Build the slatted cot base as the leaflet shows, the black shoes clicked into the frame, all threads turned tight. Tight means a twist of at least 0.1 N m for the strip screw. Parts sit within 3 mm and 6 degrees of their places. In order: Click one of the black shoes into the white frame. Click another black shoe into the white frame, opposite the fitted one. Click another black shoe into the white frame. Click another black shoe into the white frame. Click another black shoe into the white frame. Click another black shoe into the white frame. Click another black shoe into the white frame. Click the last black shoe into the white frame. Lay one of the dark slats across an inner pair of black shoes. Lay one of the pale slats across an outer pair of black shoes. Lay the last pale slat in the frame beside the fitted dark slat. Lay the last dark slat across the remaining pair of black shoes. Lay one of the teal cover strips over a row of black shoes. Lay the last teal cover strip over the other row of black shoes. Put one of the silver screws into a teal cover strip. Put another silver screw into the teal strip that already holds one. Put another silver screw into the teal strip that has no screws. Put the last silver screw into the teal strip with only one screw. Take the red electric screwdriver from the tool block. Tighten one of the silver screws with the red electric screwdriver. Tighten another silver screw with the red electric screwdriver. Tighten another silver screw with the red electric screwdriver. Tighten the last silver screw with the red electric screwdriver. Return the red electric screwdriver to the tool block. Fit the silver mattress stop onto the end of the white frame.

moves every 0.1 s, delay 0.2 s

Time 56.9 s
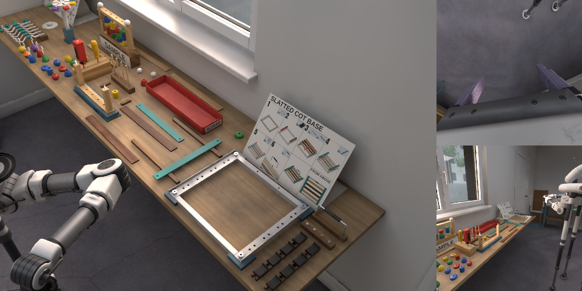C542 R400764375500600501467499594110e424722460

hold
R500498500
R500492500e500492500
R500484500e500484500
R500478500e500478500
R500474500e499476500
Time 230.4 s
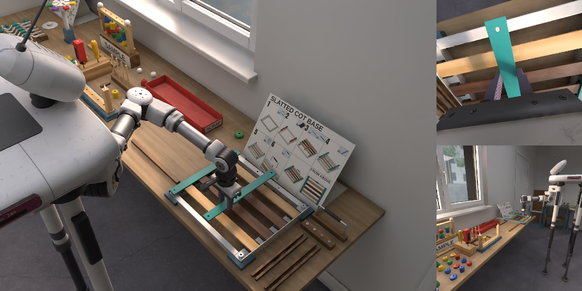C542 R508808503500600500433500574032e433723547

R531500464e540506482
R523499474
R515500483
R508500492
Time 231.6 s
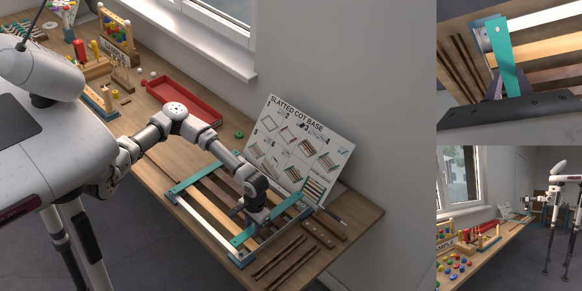C542 R529810478500600500433500575032e462729534

R504511495
R501508498
R501505499
R501503500
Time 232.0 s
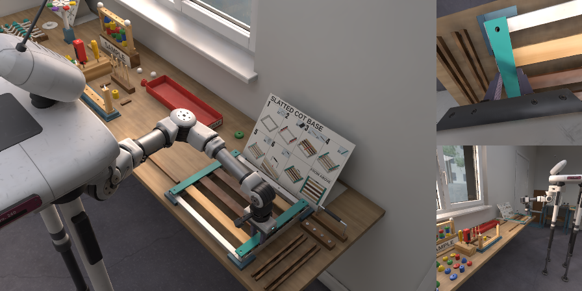C542 R533815474500600500433500574032e467733530

R500503501
hold
hold
R500500500
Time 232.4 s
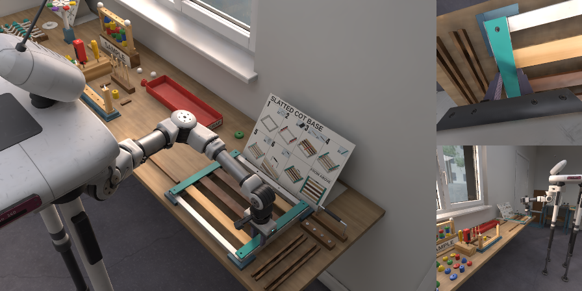C542 R534817473500600500433500574032e468734530

R499500500500500500512
hold
hold
R500499500
hold
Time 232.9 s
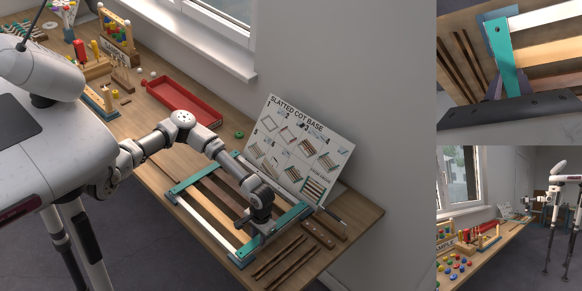C542 R533817473500600500433501574036e467734530

hold
R500499501500500500478
R501493502500498500500
R503486505500494500500
R507485513500484500500
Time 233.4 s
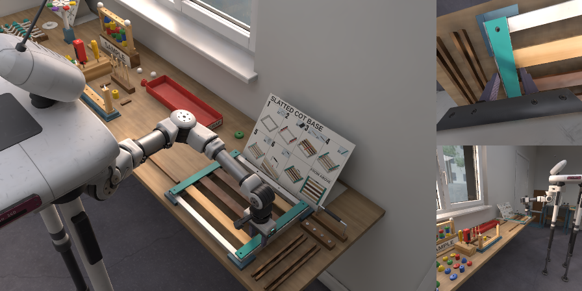C542 R533817473500600500433500574044e467733530

R510488522500475500500
R513490527500470500500
R514491529499468500500
R513495527499470500500
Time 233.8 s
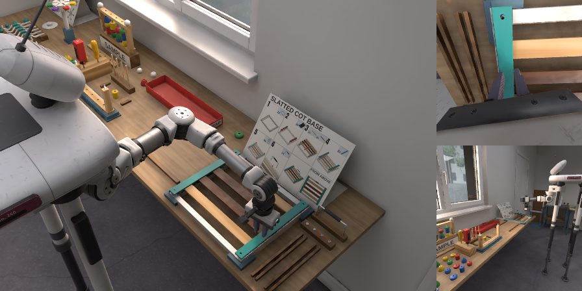C542 R536811479500600500418500557022e466731532

R511498524500474500500e496504502
R508499518500482500500
R505500511500489500500
R503500505501494500500
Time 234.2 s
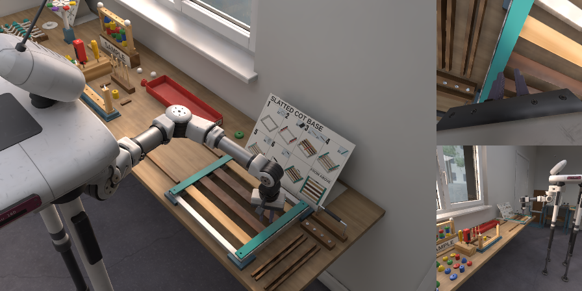C542 R542808491500600500401500516022e464731533

hold
hold
hold
B501498500
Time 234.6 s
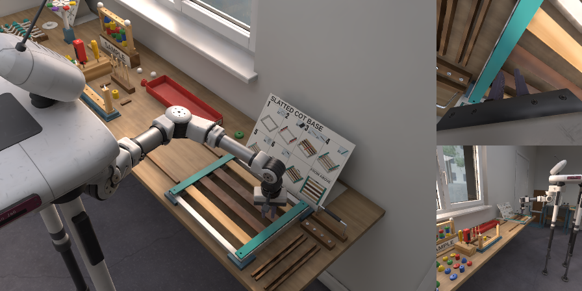C542 R543808494500600500400500505022e464731533

B502491500
B504482500
R501501500500500500500 B506474500
B508469500
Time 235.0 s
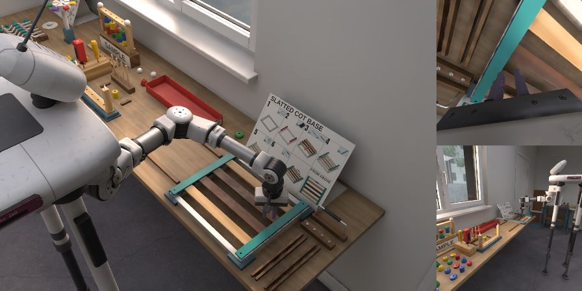C542 R545808492500600500400500505022e465731532

B509465500
R500500500 B510464499
B509466499
B508470500
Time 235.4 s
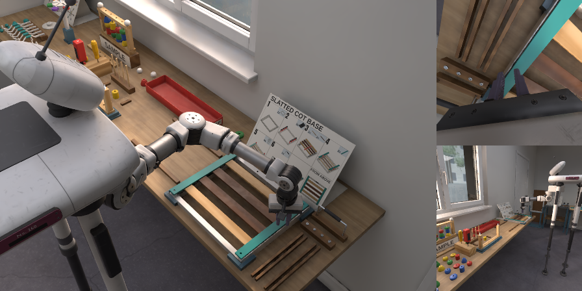C542 R557808484500600500400500505022e476731525

B506476500
B504484500
hold
hold
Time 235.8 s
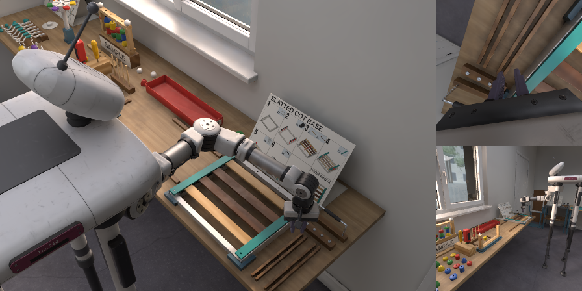C542 R568808477500600500400500506022e488731517

hold
hold
hold
hold
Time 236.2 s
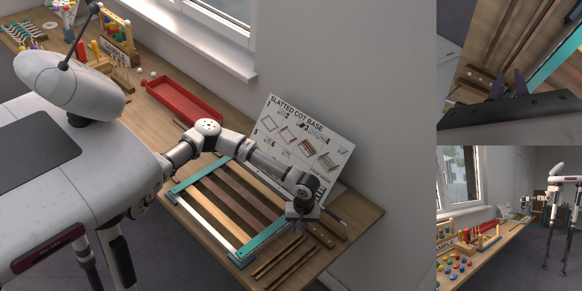C542 R568808477500600500400500505022e489731516

hold
R502501505500494500500
R505503512500488500500
R508504519500481500500
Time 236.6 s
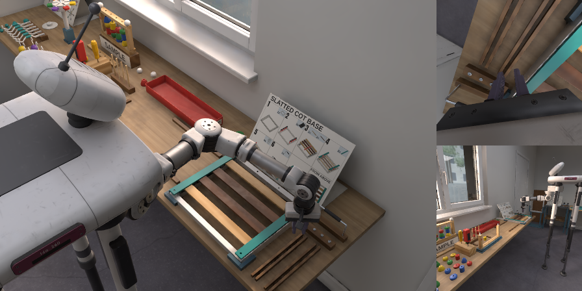C542 R568808477500600500400500505022e489731516

R511504523500475500500
R512505526499471500500
R513506528499470500500
R511506526500472500500
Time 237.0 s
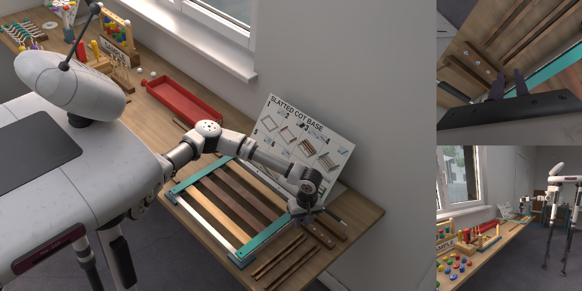C542 R573810487500600500405500467022e489733516

R509505522500477500500
R507503516500483500500
R505502510500489500500
hold
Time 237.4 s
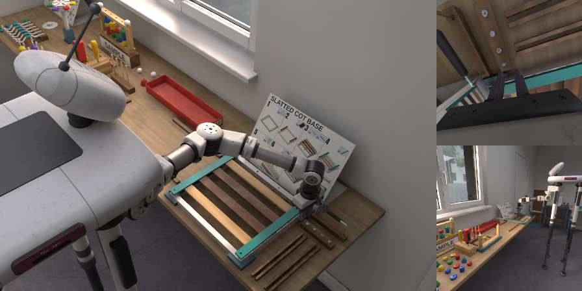C542 R577813496500600499421499438022e490735515

R501501501501499499500
hold
R500500501500500500500
hold
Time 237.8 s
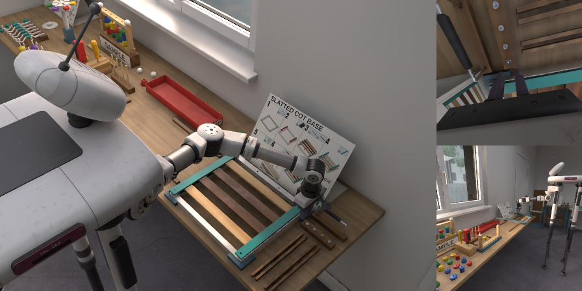C542 R578813498500600500426500433022e491735514

hold
R503508493
R507516487
R506519489
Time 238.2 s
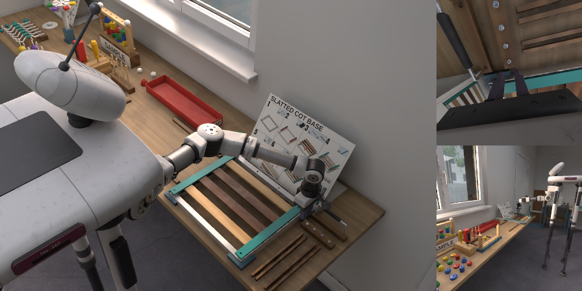C542 R578813498500600500426500433022e491735514

R503516495
R501509499
hold
hold
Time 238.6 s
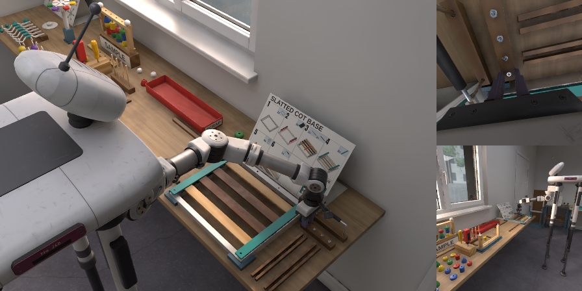C542 R580821494500600500426500433022e494739511

R500500500500500500478
hold
hold
hold
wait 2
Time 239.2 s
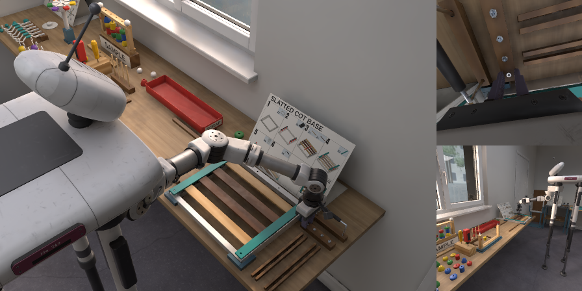C542 R580821494500600500426500433016e494739511

hold
hold
R500488500
R499476503
R493470516
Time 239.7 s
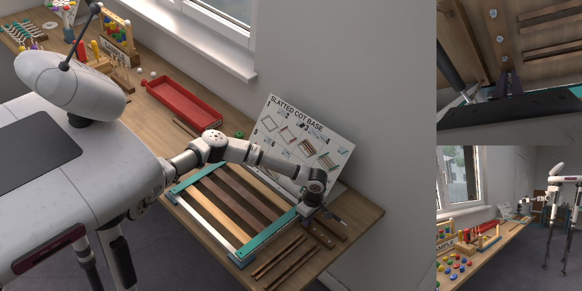C542 R580820494500600500426500433010e494739511

R488472530
R489484541
R494498545500500500500
R498505538
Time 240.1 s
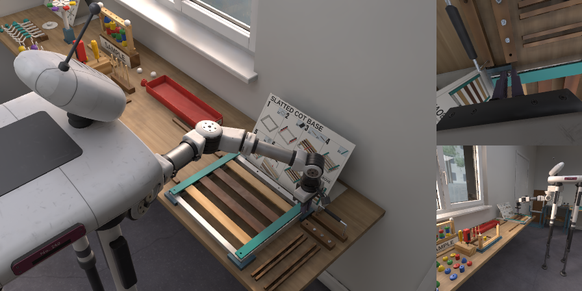C542 R576808503500600500426500433010e490733515

R500506525
R501504512
hold
R500500500
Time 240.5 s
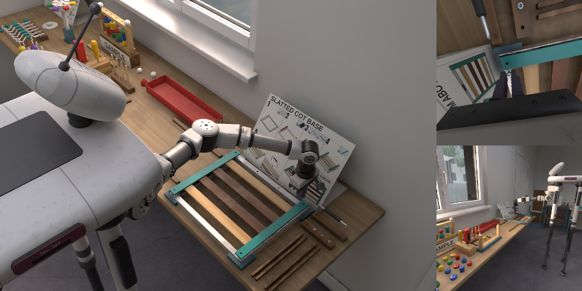C542 R575810517500600500426500433010e487733517

hold
R500500499
R503502496
R506504492
R506504492
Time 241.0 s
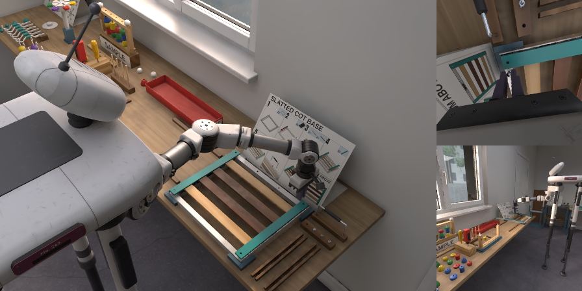C542 R575810517500600500426500433010e487733517

R505503493
R503504496
R501505499
R500505500
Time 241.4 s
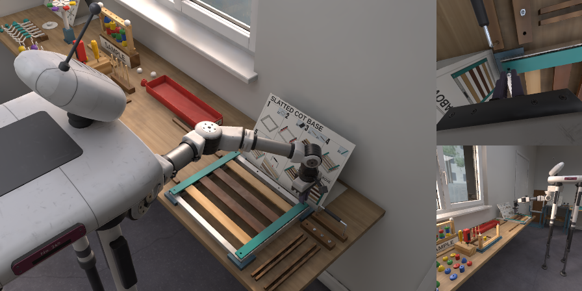C542 R578812514500600500426500433010e490734515

R501505500
R501504500
R500503500
R500502500
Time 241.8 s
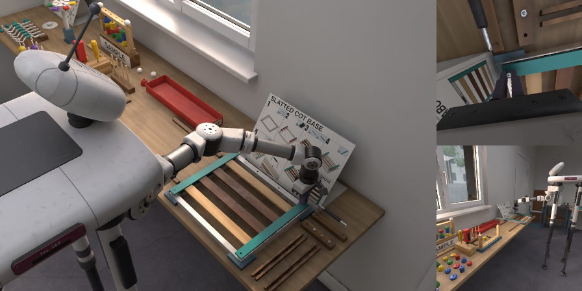C542 R578814514500600500426500433010e490735515

hold
R498500501
R498500502
R497500502
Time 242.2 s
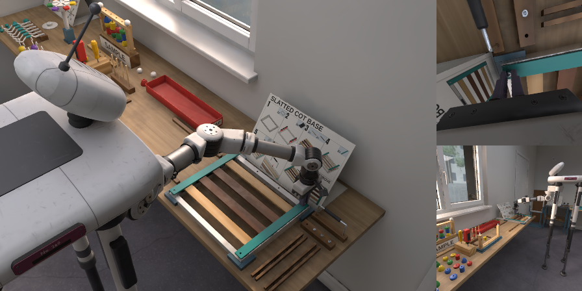C542 R578815514500600500426500433010e490735515

R497499503
hold
hold
R499500501
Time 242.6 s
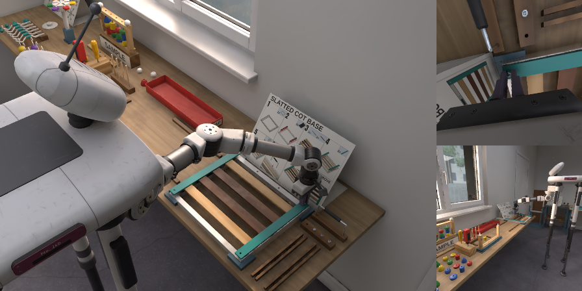C542 R578815514501600500426500433010e490735515

R500500500500500501512
R500500500
hold
hold
R500499499
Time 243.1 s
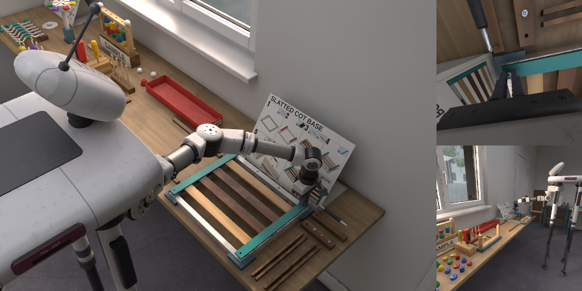C542 R578815514500600500426500433018e490736515

R498492496
R495486491
R491487477501499499500e489496508
R491493463
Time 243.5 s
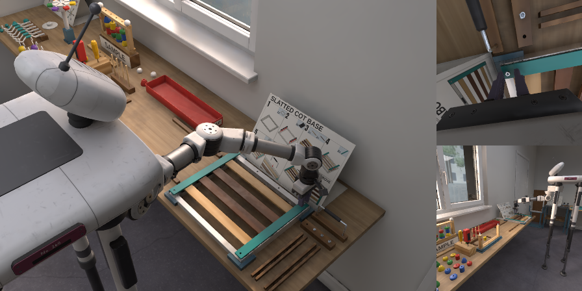C542 R578813513500600500426500433022e490735515

R501501459
R513506465
R516509475499501501500
R513507486
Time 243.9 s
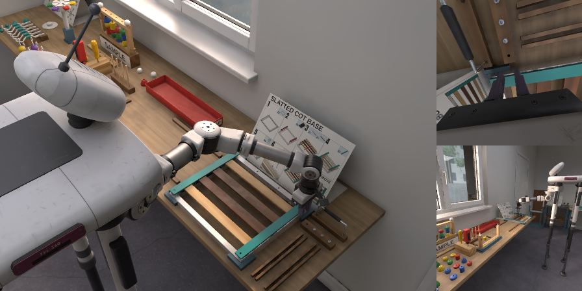C542 R577811498501600501426501433022e488734516

R508503494
hold
hold
hold
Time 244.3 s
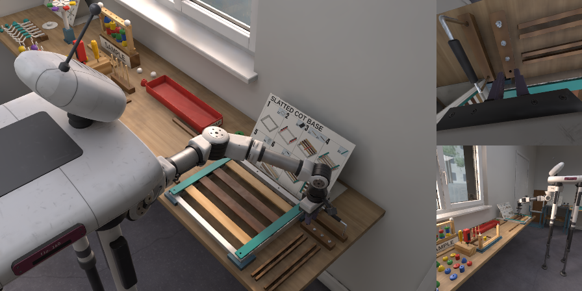C542 R582813493500600500426500433022e495735511

R505507493
R511514486
R510518487
R505517493
R502510498
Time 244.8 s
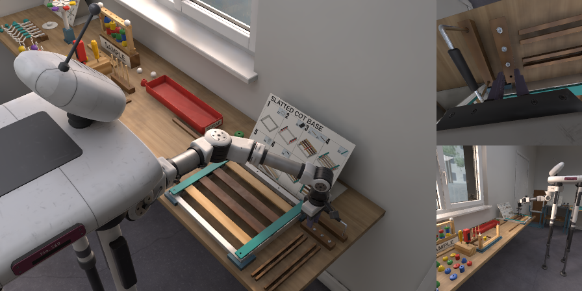C542 R584816490500600500426500433022e498737508

hold
R500500500
R500500500500500500478
R500500500
